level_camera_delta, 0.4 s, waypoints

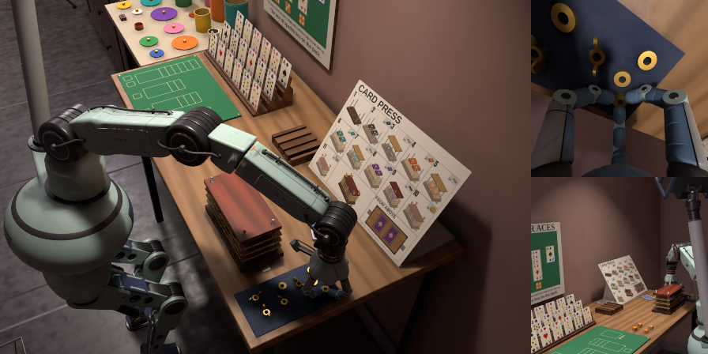R 143 1074 687, 0 100 0, 89 0 45, 16, tips 0 -16 133, 15 8 133, -13 7 134. Base. Camera 1079, 0 71 71, 100 0 0

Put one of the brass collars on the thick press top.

R500496500500500500484t500502498i495498497m504498496 B500500500
